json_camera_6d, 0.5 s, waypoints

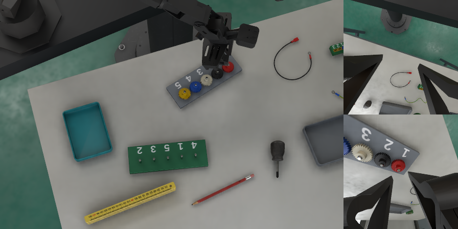R 146 -146 1492, 38 40 84, 26 -91 32, 29. L 220 -329 1440, 0 29 96, 93 -36 11, 66. Camera 1416, -1 -34 -94
{"right": {"position": [0.146, -0.146, 1.492], "rotation": [-0.890, -0.097, 0.446, 0.258, -0.913, 0.316], "gripper": 0.029}, "left": {"position": [0.220, -0.329, 1.440], "rotation": [-0.378, -0.887, 0.267, 0.926, -0.362, 0.108], "gripper": 0.066}}

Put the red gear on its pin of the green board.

{"right": {"position": [0.150, -0.140, 1.505], "rotation": [-0.895, -0.082, 0.439, 0.242, -0.915, 0.322], "gripper": 0.029}, "left": {"position": [0.220, -0.329, 1.440], "rotation": [-0.377, -0.887, 0.268, 0.926, -0.361, 0.108], "gripper": 0.066}}
